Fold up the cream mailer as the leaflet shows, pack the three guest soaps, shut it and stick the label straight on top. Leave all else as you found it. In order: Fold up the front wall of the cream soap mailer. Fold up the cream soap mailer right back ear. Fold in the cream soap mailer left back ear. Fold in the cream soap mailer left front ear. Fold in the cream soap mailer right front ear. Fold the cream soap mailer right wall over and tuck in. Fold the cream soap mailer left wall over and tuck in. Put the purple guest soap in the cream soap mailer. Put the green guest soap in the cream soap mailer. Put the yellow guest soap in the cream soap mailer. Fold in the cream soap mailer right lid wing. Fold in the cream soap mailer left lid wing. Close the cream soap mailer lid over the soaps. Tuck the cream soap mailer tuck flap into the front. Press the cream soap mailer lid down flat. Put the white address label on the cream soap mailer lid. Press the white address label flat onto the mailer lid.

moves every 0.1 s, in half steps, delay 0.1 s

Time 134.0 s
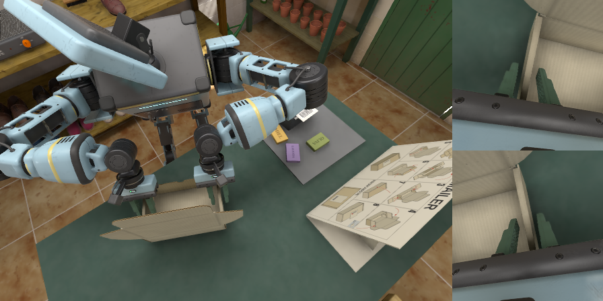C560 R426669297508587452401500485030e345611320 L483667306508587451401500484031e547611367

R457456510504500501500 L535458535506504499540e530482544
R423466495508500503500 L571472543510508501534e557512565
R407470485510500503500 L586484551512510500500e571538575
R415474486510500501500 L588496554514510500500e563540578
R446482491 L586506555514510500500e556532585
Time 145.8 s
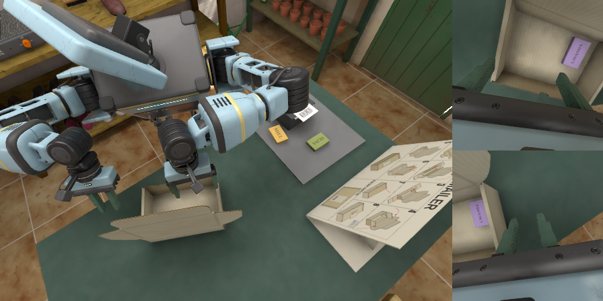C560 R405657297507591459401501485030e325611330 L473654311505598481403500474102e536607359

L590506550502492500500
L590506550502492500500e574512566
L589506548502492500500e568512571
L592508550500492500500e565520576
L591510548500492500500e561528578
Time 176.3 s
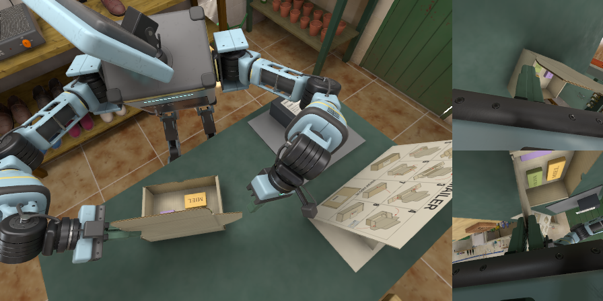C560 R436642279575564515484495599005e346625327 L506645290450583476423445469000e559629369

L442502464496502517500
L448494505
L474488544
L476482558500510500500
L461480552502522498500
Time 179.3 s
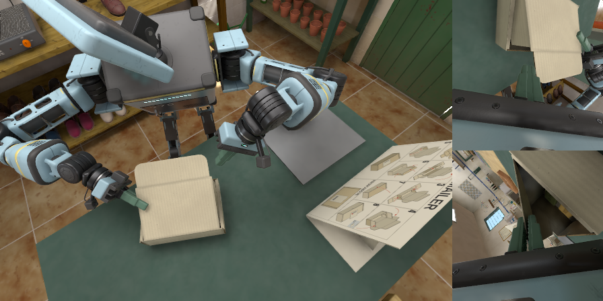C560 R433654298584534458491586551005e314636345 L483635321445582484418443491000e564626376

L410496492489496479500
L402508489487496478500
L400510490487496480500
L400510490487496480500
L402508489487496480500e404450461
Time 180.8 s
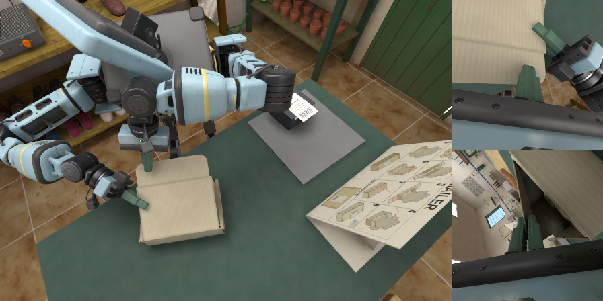C560 R433655298584532456491588547005e313637346 L436640319480591463403476494000e522604353

L498558514
L499560510
L502556498
L502550484
L504542473
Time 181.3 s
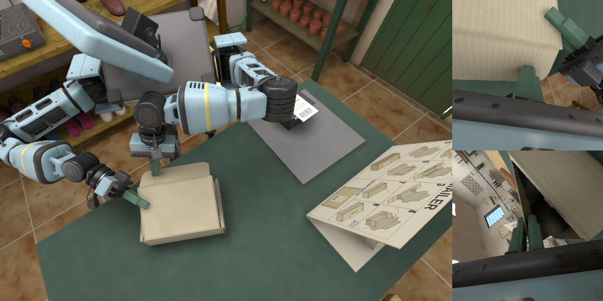C560 R433656299584532457490588546005e313637346 L436652320479590462403475495000e523609351

L505532467e501516494
L505522465
R501496504499498496500 L506514471
R501506508491498495500
R499516510481498495500 L501500496
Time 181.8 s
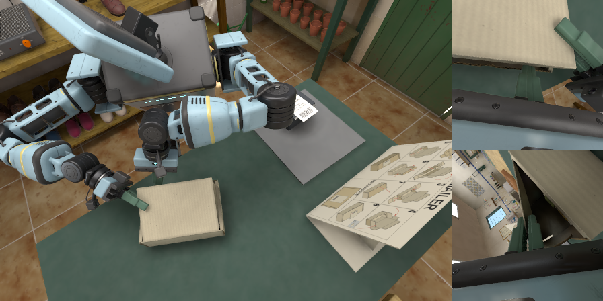C560 R433655298584531456492588547005e313637346 L437659313479591464403476495000e523613349

R497522510475498493500 L498500502
R497522510475498495500 L501498510500500500510
R499516508483498496500 L517490536503500504500
L536482558507500505526
R501502504 L558480551516502510500
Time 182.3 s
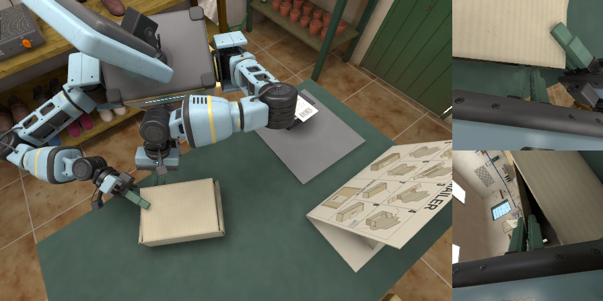C560 R433659299585520451495596529005e312649348 L438658316478591465403475494010e526613350

L570480527522502513532
L577482514527502516500
L578480511527502516533e575526542
L578480511527502516500
L570480510524502515500
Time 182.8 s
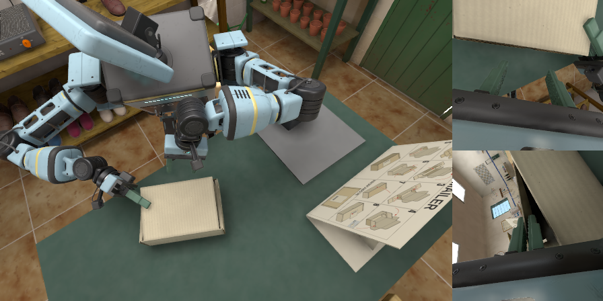C560 R433659300585520451494596529005e312649348 L457653325466593483407464490071e546619360

L543488506515502508500
hold
L500500500
hold
L502500498
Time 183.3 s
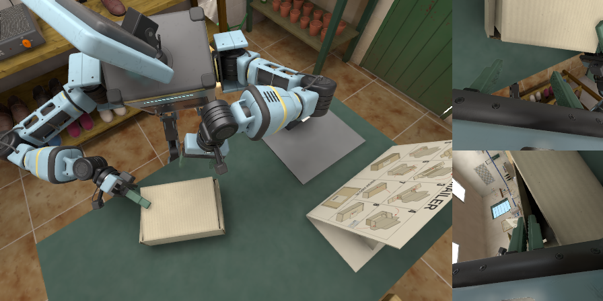C560 R433659300585519451495596529005e312649348 L466650326460591494409460487080e553622365

L514498482
L525498462500502500500
L527500434
L522506410e474506475
L515524405e468508470
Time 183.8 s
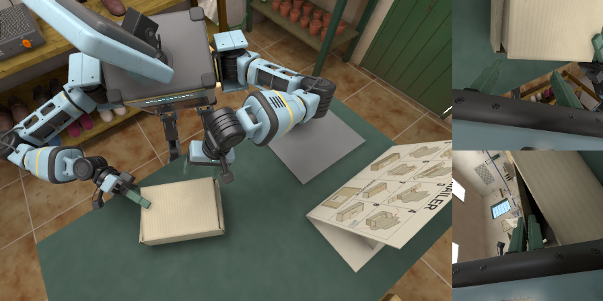C560 R433659300585520451494596529005e312649348 L471650318460591494409459488080e552624363

R500500498502500498517 L508542414e470518472
L503544447e481520480
L499536480
L498532498
R496500501 L498532500
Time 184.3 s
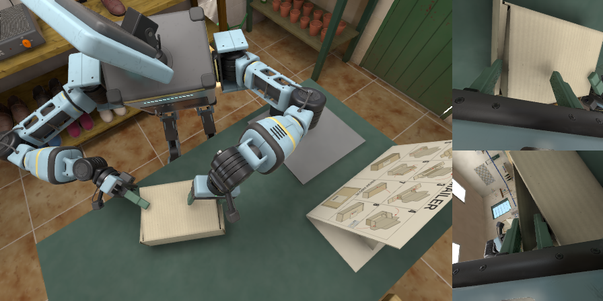C560 R433659300585519451495595529022e312649348 L473659301460592495409460488080e546628358

R477500497e481506521 L498534500
R453498492e469492537
R434496489500498500500e457472550
R427494486500500502503 L500528502
R438488476511506505500 L503506506
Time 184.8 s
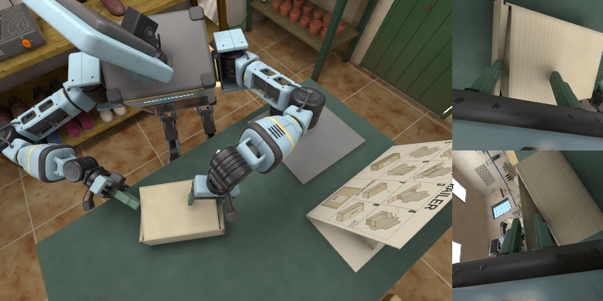C560 R422658299585519452495595529022e303645358 L473659301461592493409461488079e546628358

R454480472521510509500 L508484515
R462476471524512511500 L511480533
R462476475526514511503 L509488549
R458476476526514511500 L503512538
R460476475526514511500 L500530514
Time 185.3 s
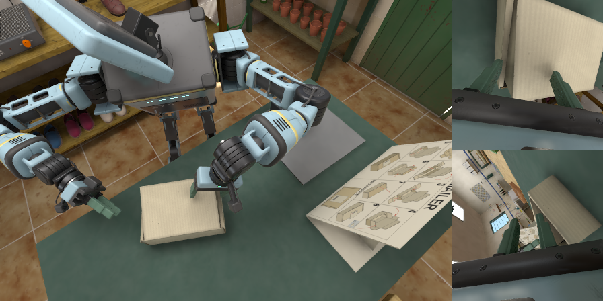C560 R409653291578535448492588547028e301634362 L475657309460592494409460488080e552628362

R460478473528514510500 L500540502e509514505
R464480475525514509500 L500542502e506514503
R478486485515508506500 L500534502e504514501
R493494495505502503503 L500528500e502514500
L500524500e505508503
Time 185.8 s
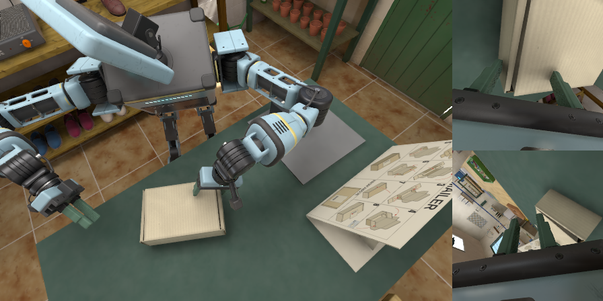C560 R401648286569551449491576564028e302631361 L475666310460591495409459488080e553631363

L500524500
R500502500 L500516500
hold
hold
hold
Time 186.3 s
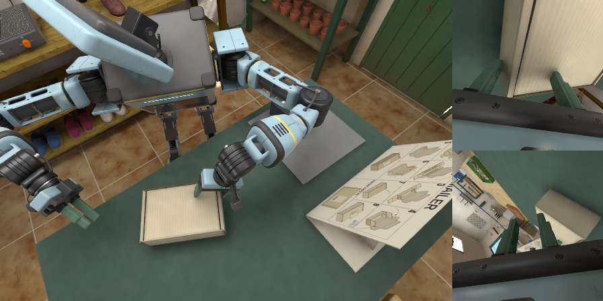C560 R400648286569551449491576564031e302630361 L475669310459591493410458488080e554633363

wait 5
R500502498
hold
hold
hold
R514502500514502502500 L504484497
R531506502531504502504 L508458497
R539506505537504503500 L511436494502502498500
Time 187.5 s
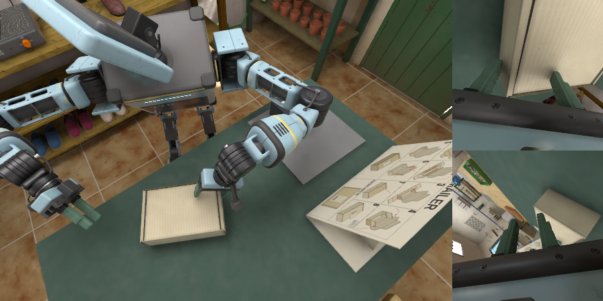C560 R402648286568555452491571569031e303629359 L475666309459591494410459488080e554632363

R537506505537504505500 L513436492501502496497
R537504505537504505500 L520444485501500490500
R537504505537504503504 L527454476502500484496
R537506507535504503500 L530466472503500479500
R537506507535504505500 L532474471503498477496
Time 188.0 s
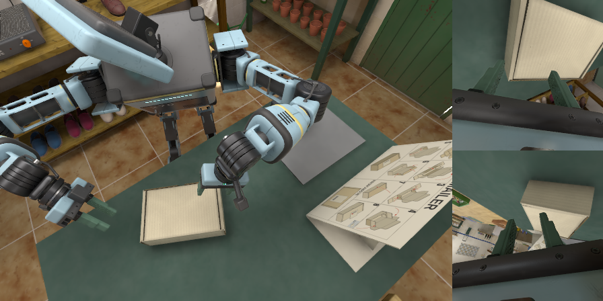C560 R413650287565571472492543590039e314624347 L481651305468595496406467488073e550624361

R537504507537504505500 L532478471503498477500
R537502507537504505505 L532478469503498477495
R537502507535504503500 L532478469503498477500
R537502507535504503500 L532476471501498478496
R535502507535504505500 L532476471503498477500e460466489
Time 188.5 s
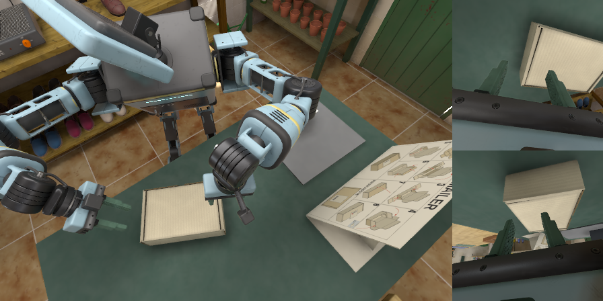C560 R423651289561579495495510599044e327620337 L489645297488599499402488485060e540616357

R537502507537504505504 L530476472503498479500
R537502507537504503500 L518486483500500488500
R537502507535504503503e557496474 L507496495499500494500
R537500507535504505500e557496478 L502500500
R537498507535504505500e559504478
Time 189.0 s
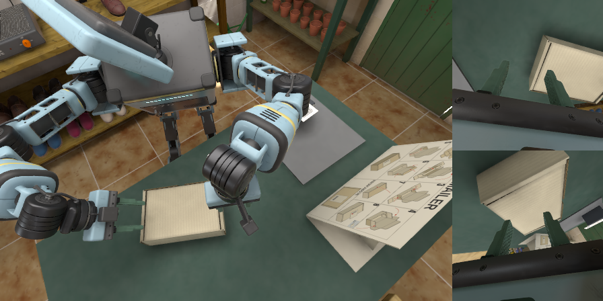C560 R433651290558579520499476597051e341619330 L495641293500600500401500484060e533610355

R535500505537504503500e558508480
R535500505537504503504
R537498507535504505500
R537500507535504505500
R537498505535504503500
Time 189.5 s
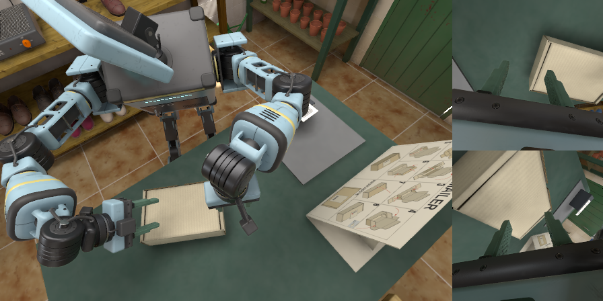C560 R444651292556569546505442581055e361622324 L495641293500600500401500484060e533610355

R537498505537504503505
R537496505537504505500
R535498505533502504500
R523498503520502501500
hold
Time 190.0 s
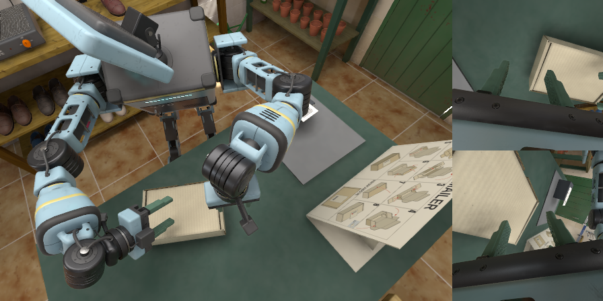C560 R452650293555555562509422562060e376627322 L495641293500600500401500484060e533610355

hold
hold
hold
B500501506
B500503516
